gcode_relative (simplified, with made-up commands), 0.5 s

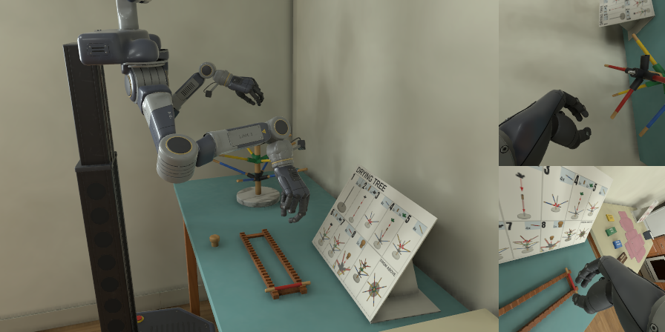R 442 -397 196, -24 9 -97, 54 -82 -21, 18, tips 15 30 125, 24 64 125, 7 63 126, -10 40 66, -21 39 59. L 485 314 382, 60 30 -74, -64 74 -22, 18, tips 15 -30 124, 24 -64 126, 6 -64 125, -10 -40 66, -21 -39 60. Base. Camera 158 -1484 718, 15 94 -32, 99 -17 -3

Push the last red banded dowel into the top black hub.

T1 G91 G1 X-14.6 Y-48.2 Z-59.1 A0.8 B-9.1 C-17.8 S18.2
T2 G91 G1 X0.0 Y0.0 Z0.0 A0.0 B0.0 C0.0 S18.8
